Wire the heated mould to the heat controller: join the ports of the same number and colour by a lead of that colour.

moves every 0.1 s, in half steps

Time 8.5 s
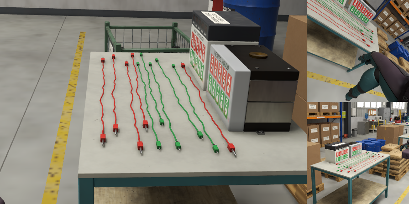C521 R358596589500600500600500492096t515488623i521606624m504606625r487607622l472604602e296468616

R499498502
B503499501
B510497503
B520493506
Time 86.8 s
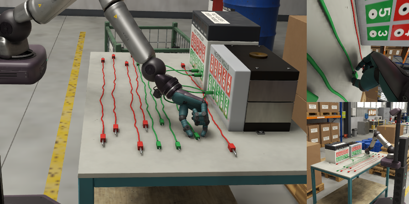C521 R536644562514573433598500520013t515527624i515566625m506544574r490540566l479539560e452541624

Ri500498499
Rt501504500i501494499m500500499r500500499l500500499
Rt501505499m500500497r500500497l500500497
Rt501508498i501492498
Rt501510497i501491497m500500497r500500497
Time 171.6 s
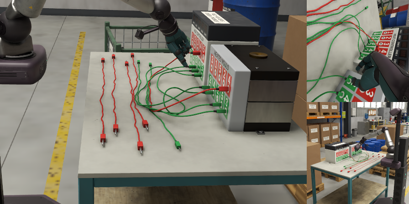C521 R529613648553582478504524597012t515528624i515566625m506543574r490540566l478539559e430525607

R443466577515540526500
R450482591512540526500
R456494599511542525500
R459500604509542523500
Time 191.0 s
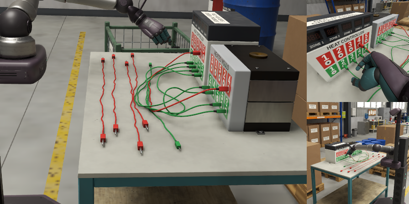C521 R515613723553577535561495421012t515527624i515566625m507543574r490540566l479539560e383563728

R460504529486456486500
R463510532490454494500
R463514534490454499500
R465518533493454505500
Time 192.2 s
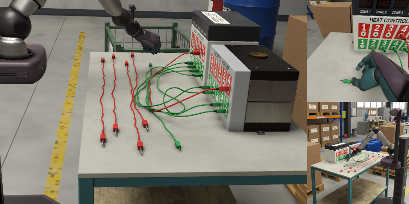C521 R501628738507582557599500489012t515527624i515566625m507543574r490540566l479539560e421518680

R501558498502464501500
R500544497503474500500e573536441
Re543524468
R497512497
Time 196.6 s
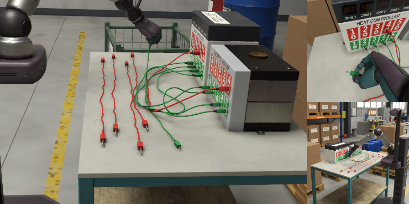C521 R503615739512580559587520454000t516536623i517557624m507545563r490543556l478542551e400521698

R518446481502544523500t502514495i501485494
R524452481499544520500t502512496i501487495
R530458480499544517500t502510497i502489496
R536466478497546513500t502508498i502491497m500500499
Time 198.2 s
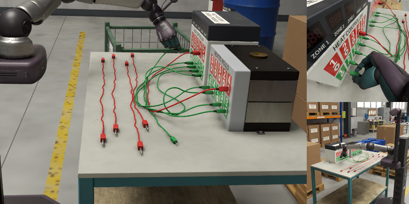C521 R531622734552581525519517403002t516535623i516557624m507545562r490543556l478542551e412565722

R513564513500514497500
R511556509502512501500
R507538504502508501500
hold
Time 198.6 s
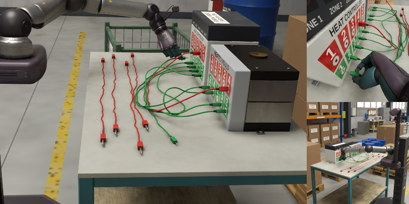C521 R533632735555581521512517402002t516535623i516557624m507545562r490543556l478542551e417574721

R500506500
hold
hold
hold
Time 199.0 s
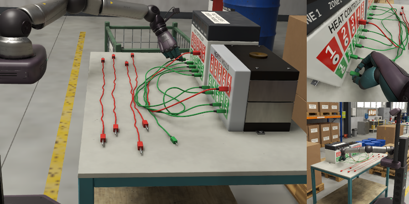C521 R534633736555581521511517402002t516535623i516557624m507545562r490543556l478542551e418575721

R501496498500506503500
R506494500499512507500
R511494499
R513494497
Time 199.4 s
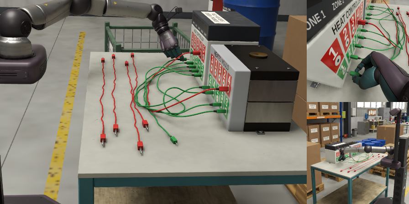C521 R535633736554583518506517402002t516535623i516557624m507545562r490543556l478542551e422576719

R511496499
R511496499t502507498
R513498500
R512498502
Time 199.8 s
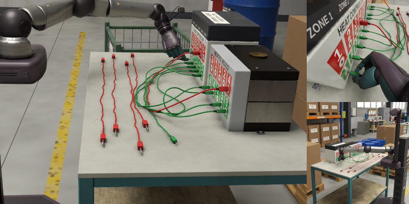C521 R537633736553583517505517402002t516535623i516558624m507545562r490543556l478542551e426577717

hold
Rt503508498i501492498m500500501
Rt503510497i502490496
R503498497t503512497i502488496
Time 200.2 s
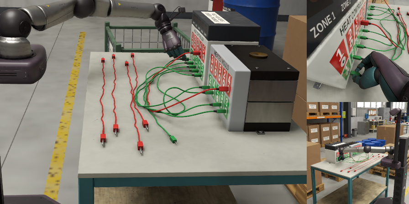C521 R537633737553583517505517402001t516536623i516558625m507545563r490543556l478542551e427577716

Rt503513496i502485494
Rt504515495i503484494
Rt504516494i503483493
R507496501t505525489i505474487
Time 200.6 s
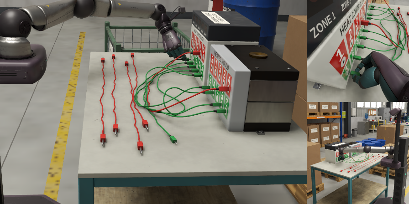C521 R538633736553583517505517402000t516536623i516558625m507545563r490543556l478542551e427577716

R516494506t505530485i506470483
R525494508i507469483
R530494507t505530485i507468483
R529496506i507468483
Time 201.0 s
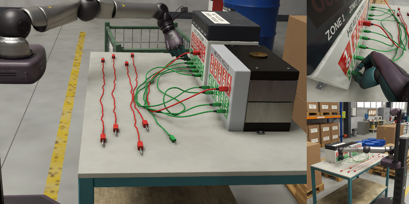C521 R541632737553583516504517401000t513539622i516559625m507545563r490543556l478542551e433580712

Rt507529486
R510498501
R500500497
R495500493
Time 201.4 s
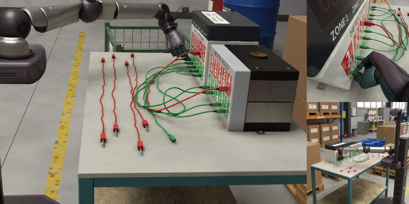C521 R541632737553583517505517402000t512540622i516560625m507545563r490543556l478542551e435581711

R495500493
Rt507528485
hold
hold
hold
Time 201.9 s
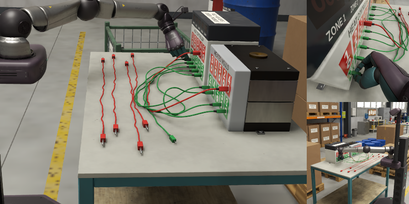C521 R541633737553583517505517402000t512539622i516559625m507545563r490543556l478542551e432579713

Rt503516494i503483493
Rt500500501i500500501
Rt500498500i500502500
Rt500496500i499504500
Rt501493500i499506499m500500502r500499502l500499501
Rt502492501i499506500m500498506r500500504l500500503
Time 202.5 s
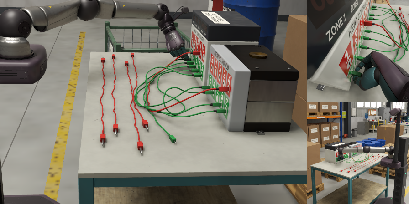C521 R541633737553583517505517402007t512532623i515564625m507545564r490543557l478542551e432579713

Rt503494501i500503500m499499504r500499504l500499504
Rt502497501m499499507r500498506l501498506
Rr500498505
Rm500500505r500500503l500499502
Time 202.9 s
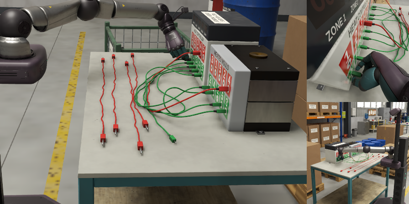C521 R541633737553583517505517402012t515528624i515566625m506543571r490541563l479539558e432579713

R488488495r500500502l500500502
R468472491m500500502r500500502e454476530
R445450488499498502500m500500502e422456544
R425430484496494502500
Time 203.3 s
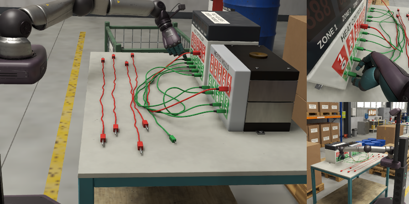C521 R536628736553583517506517402012t515528624i515566625m506543574r490541565l478540559e426576717

R414416478491488505500r500499501
R410406467484482510500
R420414446477478515500
R438432419473474519500
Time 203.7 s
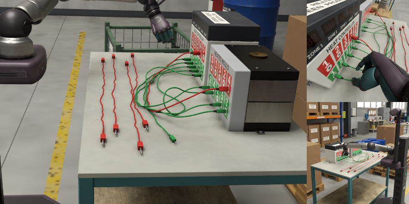C521 R522614730546587515516508402012t515528624i515566625m506543574r490540566l478540559e408562723

R460458396471470522500
R478478383470468527500
R489492376471468528500
R496500374473470529500
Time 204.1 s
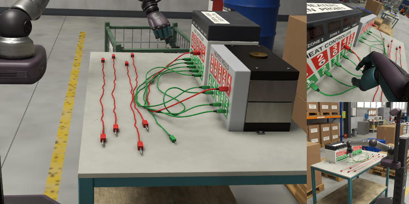C521 R518610710531595507533496406012t515528624i515566625m506543574r490540566l478540559e403552721

R500504372474470531500e522462474
R502504374476468532500e530464470
R501502371479468532500
R501504371480468533500
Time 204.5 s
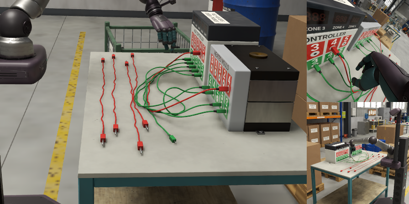C521 R518611689513599497551491414012t515528624i515566625m506543574r490540566l478540559e407545716

R500504367481466531500
R501504362483464530500
R500504359486462530500
R500506357487462528500
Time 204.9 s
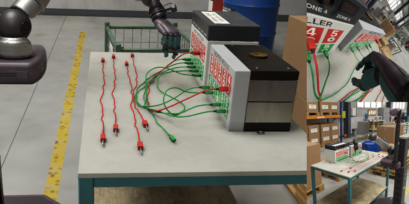C521 R518612666497599489569494427012t515528624i515566625m506543574r490540566l478540559e414536706

R500506354488462524500
R498506352489462519500
R497504354490462515500
R497504354490460512500
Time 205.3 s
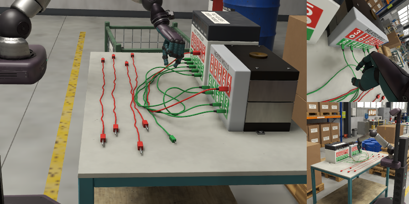C521 R518614642488597481583499444012t515528624i515566625m506543574r490540566l478540559e422528693

R496504356489460507500
R496506353487460503500
R494506354486460498500
R494506354484460497500
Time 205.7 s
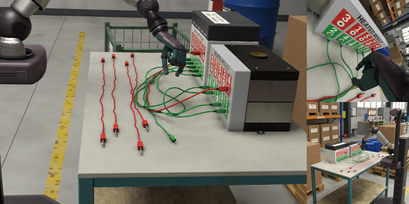C521 R518615621491596472593498462012t515528624i515566625m506543574r490540566l478540559e427520675

R493506356481462495500
R491506355480462493500
R491506355475462492500
R493506353474462494500
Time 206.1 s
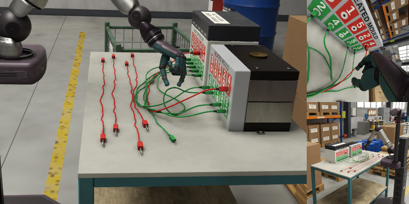C521 R518616593502591459599492487012t515528624i515566625m506543574r490540566l478540559e430515653

R493506356471462494500
R493506356471464497500
R493512359470464498500
R494522361469466503500
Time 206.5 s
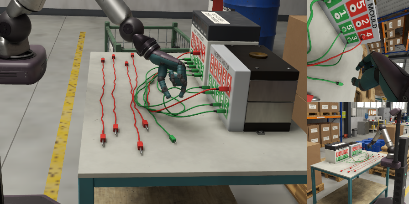C521 R519618569514583446599490510012t515528624i515566625m506543574r490540566l478540559e428515627

R492544381471466507500
R494570411474468509500
R495586446478474508500
R495586475484480507500
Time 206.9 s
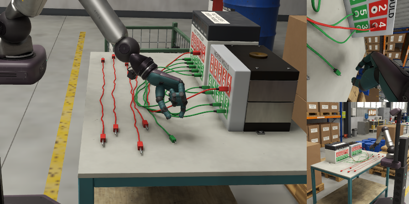C521 R518629554520575437596498528012t515528624i515566625m506543574r490540566l478540559e429523609

R495566493489486504500
R497538500
R497514500
hold
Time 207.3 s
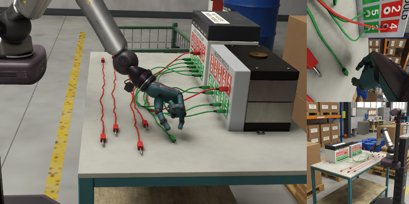C521 R518635554522573435595500533012t515528624i515566625m506543574r490540566l478540559e433528607

hold
hold
hold
R497498503
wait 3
R496518505500502500500
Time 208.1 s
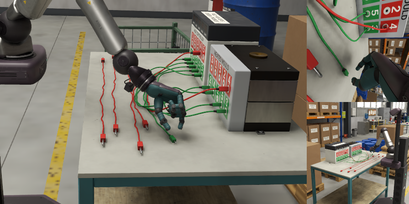C521 R518635554522573435595500533012t515528624i515566625m506543574r490540566l478540559e433528607

R495538506
R495550506
R496546505500502500500
R496530502
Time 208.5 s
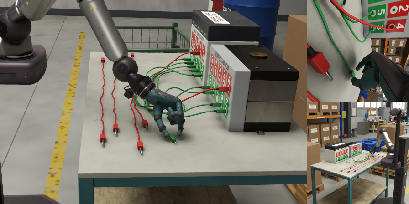C521 R518642555521573435595500531012t515528624i515566625m506543574r490540566l478540559e438532608

hold
hold
hold
Rt500504500i500496500
hold
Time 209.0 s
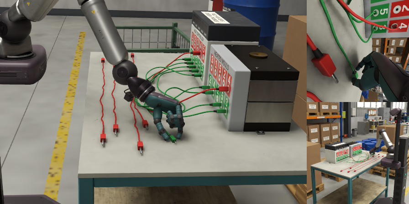C521 R518644555521573435595500531011t515528624i515566625m506543574r490540566l478540559e439533609

Ri500495500
Rt501504500i501494500
Ri501494500
Rt500503500i501493499
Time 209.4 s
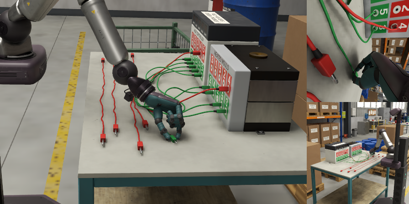C521 R518644555521573435595500531005t515533624i515563626m506543574r490540566l478540559e439533609

Rt500503500i501493499
Rt500503500i501493499
Rt500500499i500498499
Rt501507498i502491497m500500499r500501499
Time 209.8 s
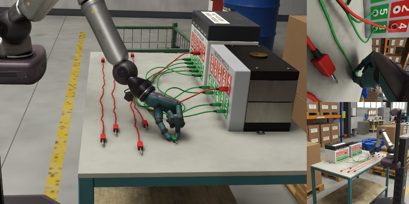C521 R518644555521573435595500531002t515534624i516559626m506543574r490540566l478540559e439533609

Rt502515495i503484494m500500497r500500497l501500498
Rt502519493i504480492
Rm500500497r500500497l501500497
R497502500i503480492m500500497r500500497
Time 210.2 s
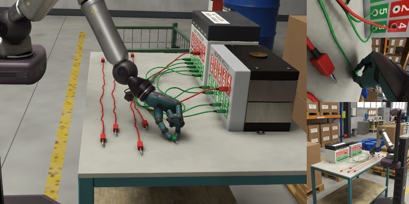C521 R518643555522573435595500531000t515537623i518558626m506544571r490540563l479540557e439533609

Rm500500497r500500497l500500498
Rm500500497r500500497l500500498
Rt503517494m500500497r500500497l500500498
hold
R496500502t504517494m500500497r500501497l500501498
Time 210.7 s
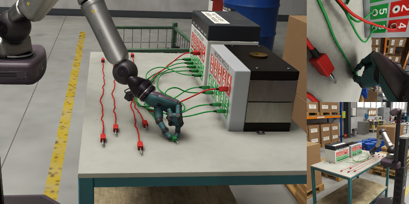C521 R518643555522573435595500531000t515537623i518558626m506544567r491540559l479540554e439533609

R492480504500498503500
R481454507499494502500m500500497l500501498
R450430516496486502500t503515495i500483493m500501498r499501499
R416424529493476502500t503509497i499489496m500501498r499501499l500501499
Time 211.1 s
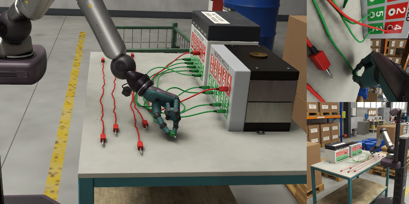C521 R516640555522573435594501533000t515536624i519557626m506544564r491541557l479541552e434528608

R391424539492468504500t503507498i499491497l500501499
R384428549490464502500t503510497i502490497r500501499e375422494
R389428564487460500500t501512496i502488495r500502499
R401430581486458498500t501514495i503486494
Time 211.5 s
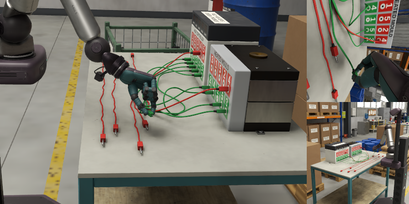C521 R498626563534569436586504551001t517536624i516558626m506545563r490542556l478542551e415515608

R418432601484458497500t501516494i503484493
R438436615484458497500t501518493i503482493
R456440625484460497500t501519493i502481492
R475444630484460497500t501518493
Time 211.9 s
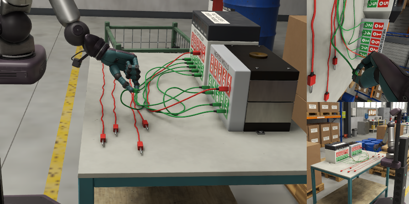C521 R487614580550562440572508569000t517536624i516557625m506545563r490543556l478542551e401505618

R496448632484460497500
R518454628484458497500
R550462618484456500500t501515495i503484494
R579472602485456503500t501513496i503486495
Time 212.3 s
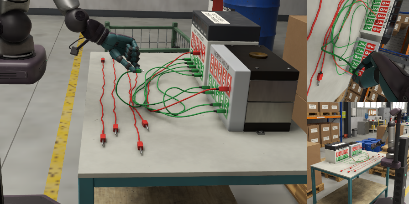C521 R489606602564556448554515583000t517536624i516557625m507545563r490543556l478542551e394501629

R605484580486458504500t500511497i502488496
R622494560488460505500t500513496i502486495
R632500545488462508500t501515495i502483494
R637502539488464511500t502518493i503482492
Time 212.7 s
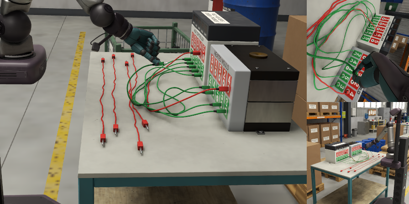C521 R508604614574555460533523592000t516536624i516557625m507545563r490543556l478542551e404504625

R635504535490464512500i503481492
R631510531491466514500t502519493
R618524521493468515500
R599540510493474515500e603564495
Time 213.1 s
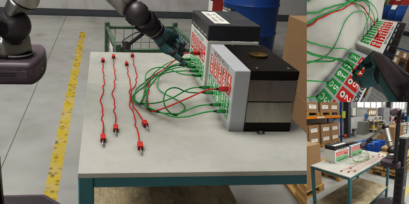C521 R531606620576559472512530595000t516536624i516557625m507545563r490543556l478542551e421512623

R574554496493480515500e589564491
R551562486495486512500
R534566479497490510500t501513496i502487496
R525568477498492509500t500507498i501492498
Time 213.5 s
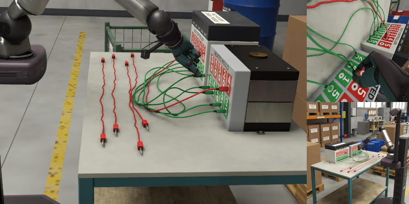C521 R541616619574564477500533594000t516536624i516557625m507545563r490543556l478542551e435522621

R522568477499492507500
R521568475499492504500
R519564477499494502500i502491497
R515556479498494499500
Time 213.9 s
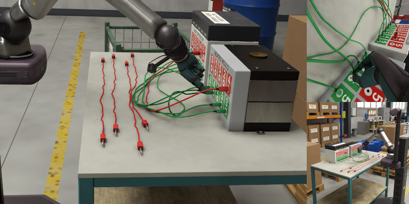C521 R545628615572566480495534594001t516536624i516558626m507545563r490543556l478542551e442531618

R510538485
hold
R501504498500500500500
R499498502
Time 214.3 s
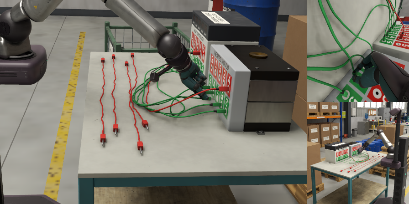C521 R547633613573566481493534594001t516535624i517558626m506545563r490543556l478542551e445535616

hold
hold
hold
R500500500500496500500
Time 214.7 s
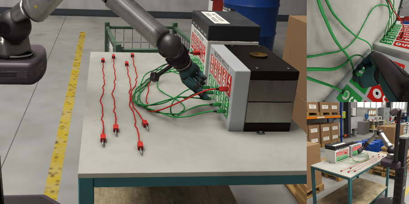C521 R547633614573566481493534594001t516535624i517558626m507545563r490543556l478542551e445535617

R503500500501492498500
R507500501
R509500502
R512500502500498500500
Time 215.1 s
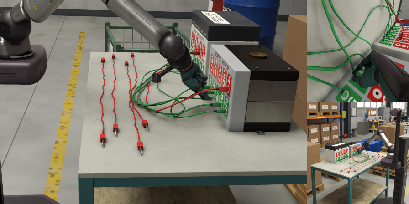C521 R548633614574566484490534594001t516535624i517558626m506545563r490543556l478542551e446537616

R512498502
R513496500
R513496500t501510497i501491497
Rt501509497i501492497
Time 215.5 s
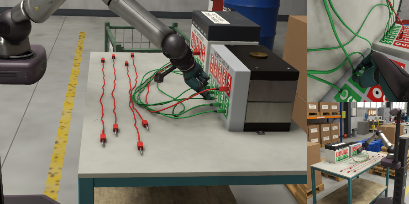C521 R550633614573566484490534594001t516535624i517557626m506545563r490543556l478542551e447538617

Rt500511496i501490496
Rt499512496i501488496
Rt500514495i502485494
Rt500515495i503483494
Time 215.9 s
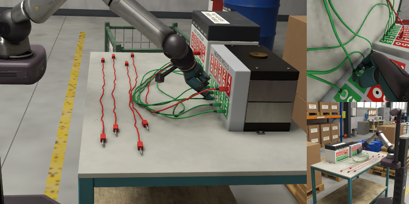C521 R550633614573566484490534594000t517536624i516558625m507545563r490543556l478542551e447538617

Rt500517494i503482493
R508498499t501527488i504473487
R517496496t502533484i505467482
R525494495498500499500t503533483i506467481
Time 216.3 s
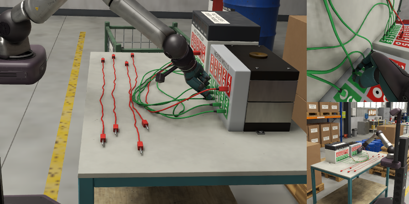C521 R551633614573566484490534594000t517537624i517557625m506545563r490543556l478542551e448539617

R529496496
R530494499
hold
R517498499e504508493
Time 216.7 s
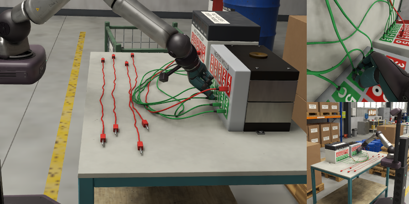C521 R553633614573566484489534593000t519538623i516558625m506545563r490543556l478542551e450541618

R500500500
R494500500
hold
R497500500
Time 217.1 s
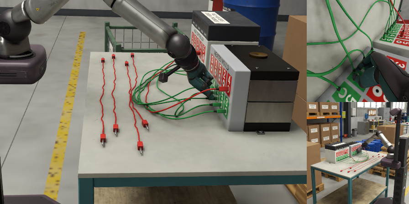C521 R553633614573566484489534593000t518537623i516557625m507545563r490543556l478542551e449540617

hold
hold
Rt501517494i504482493
Rt501500500i500499500
